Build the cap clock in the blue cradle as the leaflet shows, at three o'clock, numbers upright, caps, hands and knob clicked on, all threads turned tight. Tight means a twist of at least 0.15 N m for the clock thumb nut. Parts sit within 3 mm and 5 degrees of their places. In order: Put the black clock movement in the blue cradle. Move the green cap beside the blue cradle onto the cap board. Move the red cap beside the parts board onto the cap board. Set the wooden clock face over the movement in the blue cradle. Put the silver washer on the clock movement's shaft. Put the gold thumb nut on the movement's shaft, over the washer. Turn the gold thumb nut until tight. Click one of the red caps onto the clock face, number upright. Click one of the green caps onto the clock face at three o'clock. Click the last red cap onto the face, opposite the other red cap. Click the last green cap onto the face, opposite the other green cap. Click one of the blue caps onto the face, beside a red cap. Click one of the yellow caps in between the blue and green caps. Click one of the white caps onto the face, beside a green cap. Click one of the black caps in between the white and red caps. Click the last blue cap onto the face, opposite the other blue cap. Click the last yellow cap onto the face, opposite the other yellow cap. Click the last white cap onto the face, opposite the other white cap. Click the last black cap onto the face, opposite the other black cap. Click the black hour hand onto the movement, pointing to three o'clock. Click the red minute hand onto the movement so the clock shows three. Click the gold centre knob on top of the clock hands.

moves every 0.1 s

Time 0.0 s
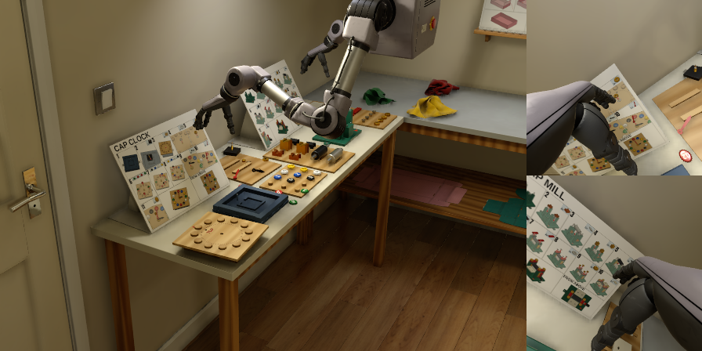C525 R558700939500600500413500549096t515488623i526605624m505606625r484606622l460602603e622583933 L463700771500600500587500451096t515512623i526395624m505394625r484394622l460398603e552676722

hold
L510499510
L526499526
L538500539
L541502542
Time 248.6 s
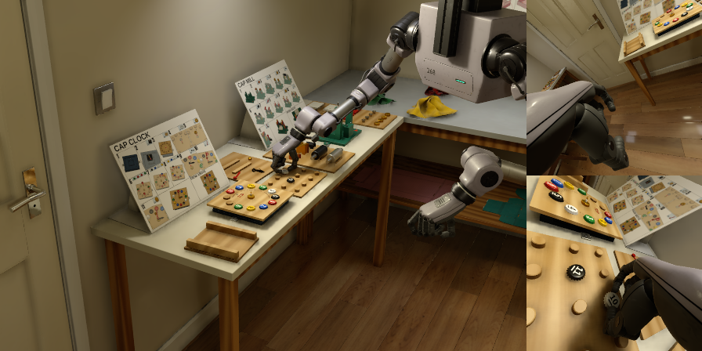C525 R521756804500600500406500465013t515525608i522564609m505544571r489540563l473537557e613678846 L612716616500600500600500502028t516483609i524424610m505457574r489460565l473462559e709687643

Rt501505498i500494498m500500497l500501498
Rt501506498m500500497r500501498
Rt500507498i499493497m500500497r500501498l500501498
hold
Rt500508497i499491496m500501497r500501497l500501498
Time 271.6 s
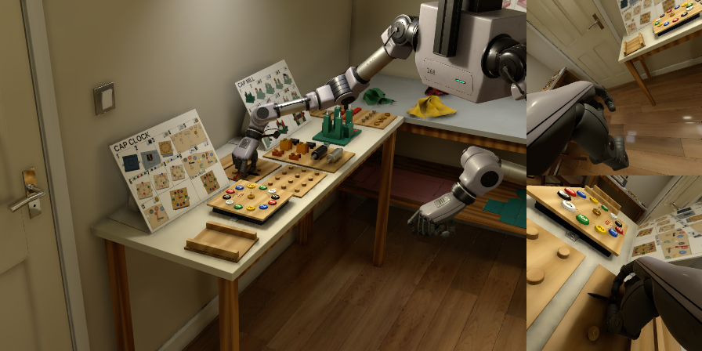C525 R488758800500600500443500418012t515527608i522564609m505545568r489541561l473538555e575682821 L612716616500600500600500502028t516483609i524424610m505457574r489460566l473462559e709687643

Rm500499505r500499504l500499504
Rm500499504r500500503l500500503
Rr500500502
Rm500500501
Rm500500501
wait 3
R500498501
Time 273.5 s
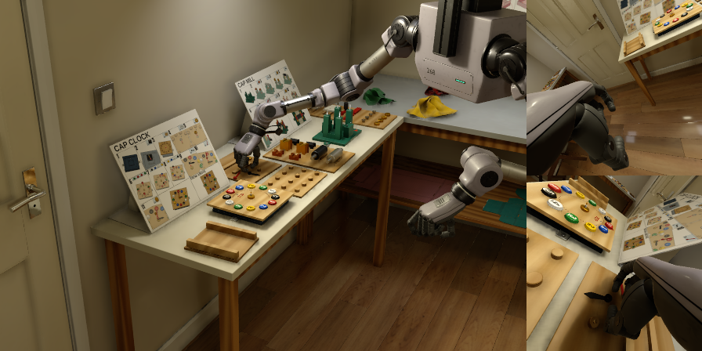C525 R489755804499600500428499430012t515527609i523565609m505543574r489540566l473538559e582681829 L611716616500600500600500501028t516483609i524424610m505457574r489460566l473462559e709687643

R500498498498536502500
R499497497498536502500
R499497497498533503500
R500498498499521503500
hold
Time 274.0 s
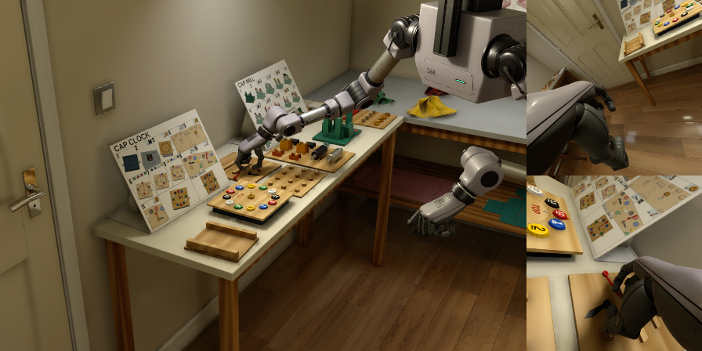C525 R489753803495600498402495480012t515527609i523565609m505543574r489540566l473538559e592688827 L612716616500600500600500502028t516483609i524424610m505457574r489460565l473462559e709687643

R499500500
hold
hold
hold
R501503500
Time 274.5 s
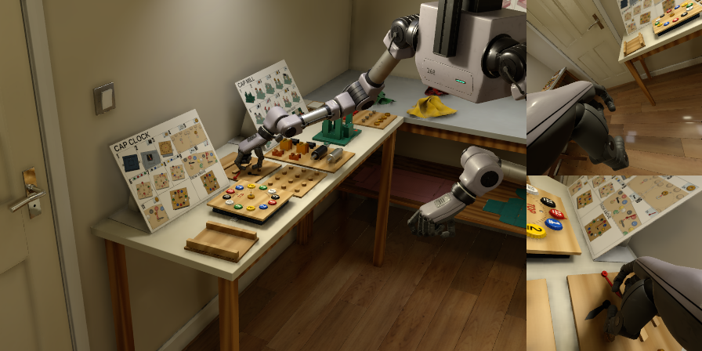C525 R488753803495600498402494481012t515527609i523565609m505543574r489540566l473538559e593688827 L612716616500600500600500502028t516483609i524424610m505457574r489460565l473462559e709687643

R501507500
R501510500500500499500
R501509500t500502500i500499500
R501506500t500505500i499495500
hold
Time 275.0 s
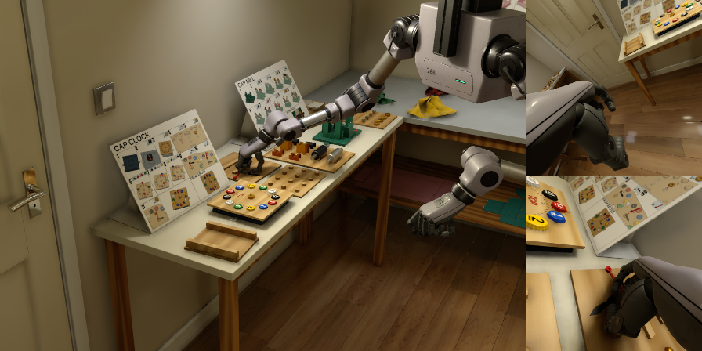C525 R489757803496600498402495481007t515530609i522562609m505543574r489540566l473538559e592690824 L612716616500600500600500502028t516483609i524424610m505457574r489460565l473462559e709687643

Rt500504500i499495500
R499500500i499495500
Rt500502500i499495500
Rt500503500i499495500
Rt501501499i500498499
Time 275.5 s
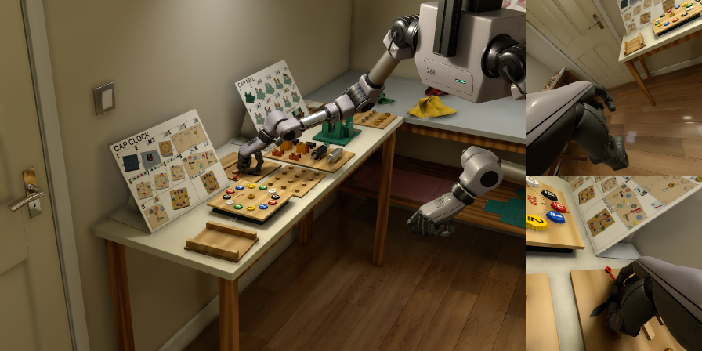C525 R489757803495600498402495481002t515533609i522556610m505543574r489540566l473538559e592690824 L611716616500600500600500502028t516483609i524424610m505457574r489460565l473462559e709687643

Rt501503497i500497497m500500498r500500499l500500499
Rt501505497i500495497m500500497r500500498l500500498
Rr500500497
Rt501506498i500494498m500500497l500500498
Rt501507498r500501498l500501498
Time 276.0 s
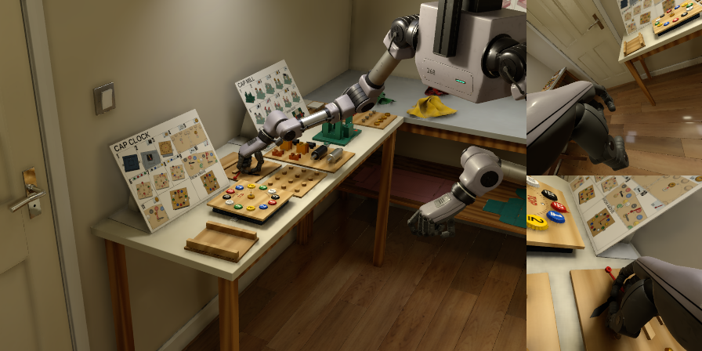C525 R489757803495600498402495481002t515533608i522556610m505544570r489540563l473538557e592690824 L612716616500600500600500502028t516483609i524424610m505457574r489460565l473462559e709687643

Ri499493497m500500498r500501498
Rt501508497i499493496m500500498l500501498
hold
Rt502510496i500491495m500500498r500500498
hold
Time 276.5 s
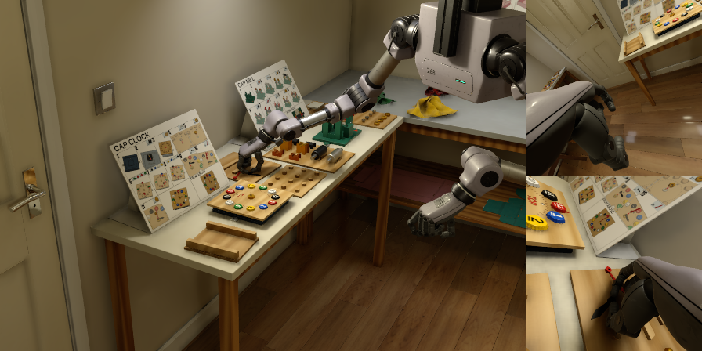C525 R489757803495600498402495481001t515533608i522556610m505544568r488541560l473539555e592690824 L612716616500600500600500502028t516483609i524424610m505457574r489460565l473462559e709687643

R500497500
R500483496500497500500t502511495i499490494m500501499r500501499l500500499
R500467487500491500500t503513494i499488493m500501498r500501499l500500498
R501463470500480500500
R502470454499471500500t504514493i499487492r500500499l500501499
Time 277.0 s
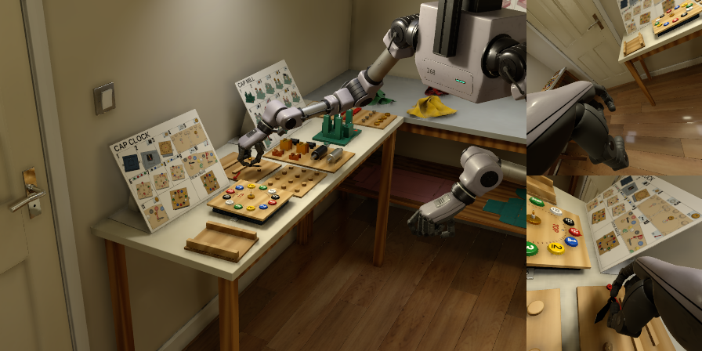C525 R489745794496600498408495462001t513534609i522555610m505545565r488542559l473539553e591686829 L612716616500600500600500501028t516483609i524424610m505457574r489460566l473462559e709687643

R502477444499465500500
R501484442500463499500t505515492i499486491m500500499r500500498l500501499
R501489441500462499500
R501492440499462500500t506516492i499485490m500500498l500500499
R502496441499462500500
